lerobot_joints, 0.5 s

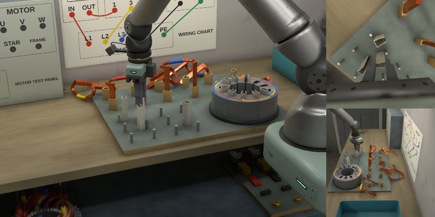R joints 39 39 -19 102 18 42 -34, 350 -420 890, 0 0 -100, -56 -83 0, 22. Torso joints 532. Base. Camera 739 982 1532, -28 -86 -42, -95 32 -2
{"j1.pos": 39.0, "j2.pos": 38.6, "j3.pos": -19.3, "j4.pos": 102.4, "j5.pos": 18.0, "j6.pos": 41.9, "j7.pos": -34.1, "grip.pos": 20, "t1.pos": 531.9, "forward.pos": 0.0, "left.pos": 0.0, "turn_left.pos": 0.0}

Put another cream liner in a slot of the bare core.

{"j1.pos": 38.0, "j2.pos": 28.9, "j3.pos": -23.5, "j4.pos": 103.4, "j5.pos": 14.4, "j6.pos": 50.4, "j7.pos": -30.5, "grip.pos": 18, "t1.pos": 531.9, "forward.pos": 0.0, "left.pos": 0.0, "turn_left.pos": 0.0}
